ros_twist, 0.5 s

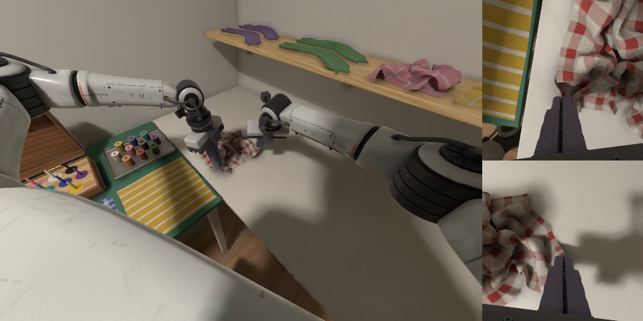R 608 156 829, 41 24 -88, 43 -90 -4, 2. L 444 256 828, 2 -18 -98, 100 -3 3, 2. Base. Head 24 49. Camera 141 32 1278, 60 26 -76, 41 -91 0

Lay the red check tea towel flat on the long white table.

right_twist: {linear: {x: -0.009, y: -0.047, z: 0.071}, angular: {x: 0.00, y: 0.00, z: -0.15}}
right_gripper: {position: 0.000}
left_twist: {linear: {x: 0.009, y: -0.004, z: 0.074}, angular: {x: 0.06, y: 0.04, z: -0.09}}
left_gripper: {position: 0.000}
cmd_vel: {linear: {x: 0.000, y: 0.000}, angular: {z: 0.000}}
head: {pan: 0.00, tilt: 0.00}
